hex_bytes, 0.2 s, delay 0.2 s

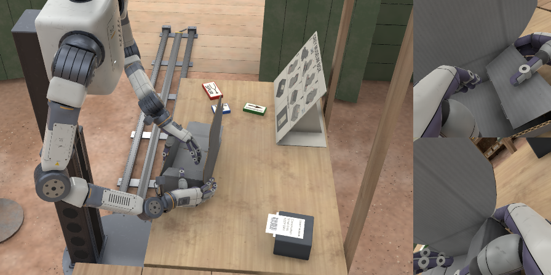R -28 1269 1234, 24 18 95, 96 8 -26, 96, tips 33 -12 122, 20 97 126, 4 106 125, -13 107 122, -28 105 102. L -88 1263 1319, 1 93 -36, -98 8 18, 96, tips 12 10 122, 21 -106 124, 4 -107 125, -12 -107 122, -28 -104 102. Base. Camera 2134, 0 66 75, 100 0 0

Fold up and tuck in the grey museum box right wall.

80080080080080080003D8008008008068287FA8008008008008008008008008008DC7F98767E282E7F60008107FF803800800800800800800800800800800800800800800800
